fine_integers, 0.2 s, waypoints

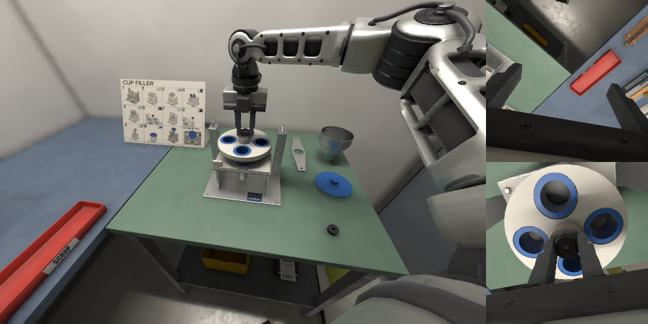R 520 -198 214, 0 0 -100, -51 -86 0, 27. L 287 184 475, 0 0 -100, 0 100 0, 110. Base. Head -22 40. Camera 119 -31 458, 71 -28 -64, -37 -93 0
51993,-19774,21417,30292,-8280,-12,2697,28739,18429,47495,9,-31410,8,11000,0,0,0,-3781,6974

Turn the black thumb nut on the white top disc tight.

51993,-19775,21417,27391,-15363,-16,2104,28739,18415,47496,6,-31415,1,11000,1,2,4,-3789,6974
